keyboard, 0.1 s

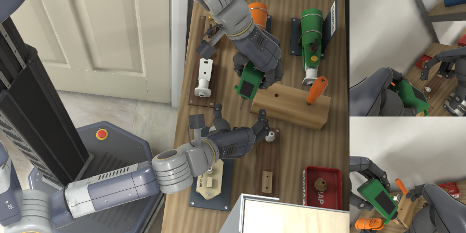R 151 903 410, 18 47 86, 98 0 -21, 81, tips 15 -1 124, 24 95 125, 6 95 125, -10 40 66, -21 39 60. L 173 849 468, 0 100 0, -89 0 45, 36, tips 14 -21 124, 21 -72 126, 4 -73 125, -13 -65 122, -28 -67 110. Base. Camera 1935, 1 91 41, 100 -1 0

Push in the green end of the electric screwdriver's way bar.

L> a4 s3 q4 x15
